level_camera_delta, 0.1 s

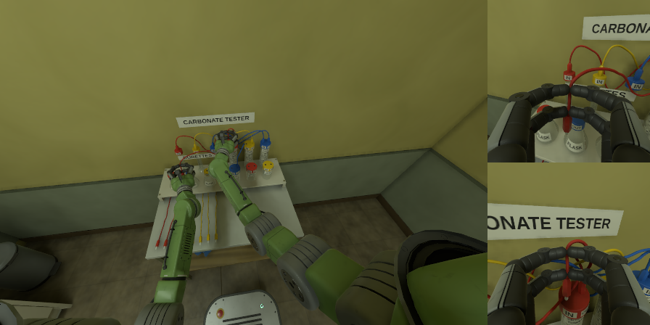R -77 514 691, 11 3 99, 99 -7 -11, 0, tips 18 -10 132, 18 6 132, -18 5 131, -18 -11 131. L -300 579 515, -38 11 92, 92 1 38, 0, tips 18 9 132, 18 -6 132, -18 -8 131, -18 8 131. Base. Camera 827, 0 73 69, 100 0 0

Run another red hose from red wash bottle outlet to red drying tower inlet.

R499500509503500499501t500507496i500488493m500490494r500511494 L496500502504500501500t500493495i500510493m500509494r500490494 B500500500
